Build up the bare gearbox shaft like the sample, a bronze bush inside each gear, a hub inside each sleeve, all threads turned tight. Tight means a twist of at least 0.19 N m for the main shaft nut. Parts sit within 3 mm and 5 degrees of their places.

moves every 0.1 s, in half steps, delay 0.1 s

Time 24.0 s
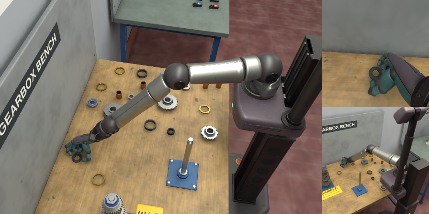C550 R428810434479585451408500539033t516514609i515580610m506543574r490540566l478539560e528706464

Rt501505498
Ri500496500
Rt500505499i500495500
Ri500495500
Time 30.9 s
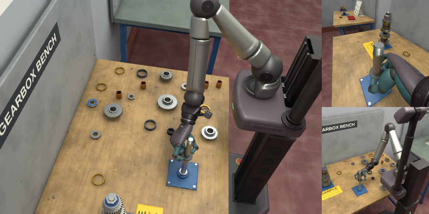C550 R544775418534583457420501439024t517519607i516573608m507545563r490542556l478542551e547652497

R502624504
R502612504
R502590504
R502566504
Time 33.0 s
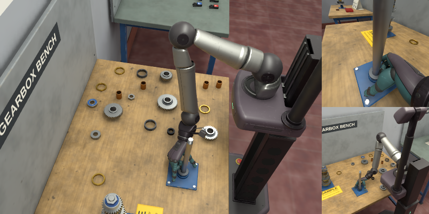C550 R544802419533584457420501440070t516489623i515603624m507544575r490541565l478539559e531680490

R485458521t500516501i500489500e519454527
R480442530t500506500i500493499e528440540
R480438542t500502500i500497499e535436551
R490446557500496500500t500508500i500497500m500500499r500500499l501500500
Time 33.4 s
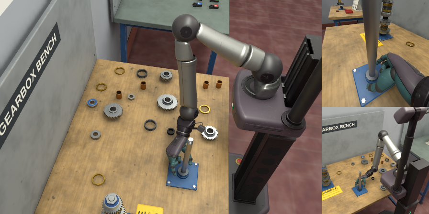C550 R541796422533584457420501440047t515505624i515590625m507544575r490541566l478539559e534674493

R501460577500494500500t500502500i500499500r500499500
R516474602500492500500t500505500i500495500r500500499
R525484622498492499500t499500500i500498500r500500501
R533490636498492499500t500505500i500494500r500500499
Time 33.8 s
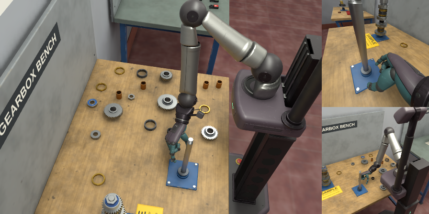C550 R541790434534584458422501437040t515510624i515586625m507544574r490540566l479539559e540667505

R537492641498492499500t500498500i500500501m500500501r500500501
R542494641500492500500i500501500
R545496640501492498500i500502500
R543498639501492498500
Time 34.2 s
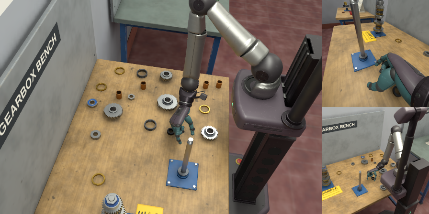C550 R547788457536584459425500434040t515509624i515585626m507544575r490540566l479539559e549662519

R543498639499490497500
R543498639498488499500
R545496640498488499500
R546492639498486499500e523498528
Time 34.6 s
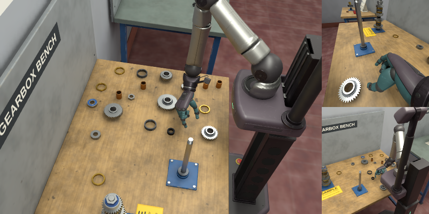C550 R554788480538584460428500431041t515508624i515585626m507544575r490540567l479539559e554659523

R547488637499480497500e521498524
R545482636499474497500
R540480637499470497500
R531484639499470497500
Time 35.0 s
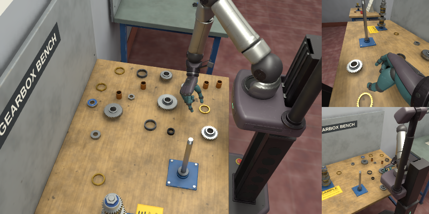C550 R561786502543583464436500423041t515508624i515585626m507544575r490540567l479539559e558659528

R524490640499472497500e503526527
R520498642499476497500e504536537
R519502641499478497500e501546538
R520508642501480498500e488562532
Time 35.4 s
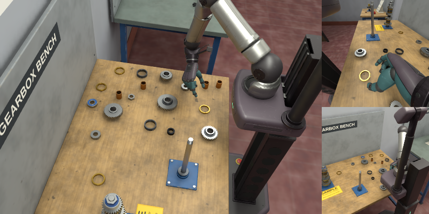C550 R565784525548582470448500415041t515508624i515585626m507544575r490540567l479539559e559662532

R521514638501482498500e475574522
R523520625500482500500e474580520
R524524605500484500500e477580519
R524526573500488500500e483566513
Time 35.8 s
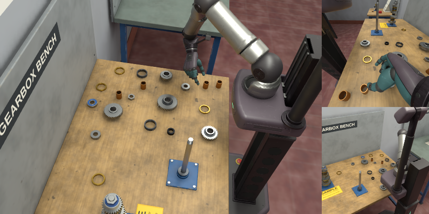C550 R568787547551582475457500410041t515508624i515585626m507544575r490540567l479539559e556673536

R521524543501492498500e485548505
hold
hold
hold
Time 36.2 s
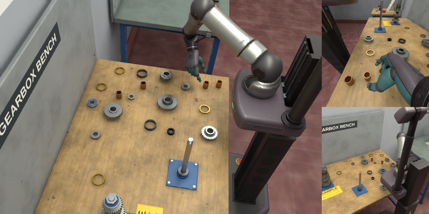C550 R572790555553582478461500408041t515508624i515585626m507544575r490540567l479539559e554682538

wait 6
R502500497
hold
hold
hold
R508510495t500502500i500498500
R514520492t500505500i500496500
